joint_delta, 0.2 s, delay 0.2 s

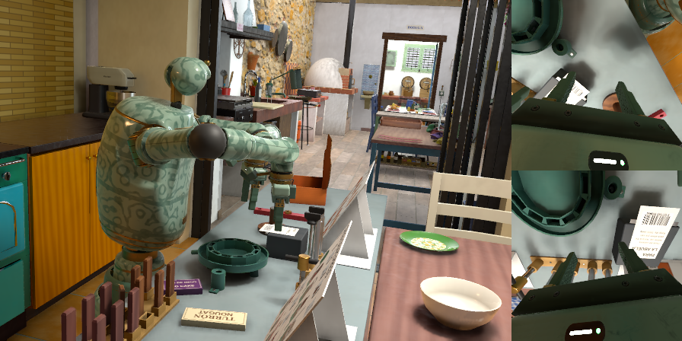R joints 123 49 -112 110 -108 95 -157, 493 -235 917, 0 0 -100, -11 99 0, 76. L joints 104 -4 -85 93 134 -116 160, 387 -95 931, -8 0 -100, -40 91 4, 74. Torso joints 231. Base. Camera 550 -1651 1372, -9 97 -21, 99 11 7

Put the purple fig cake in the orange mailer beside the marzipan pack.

R500500500500500500501500 L500501500501500500500500 B474408488
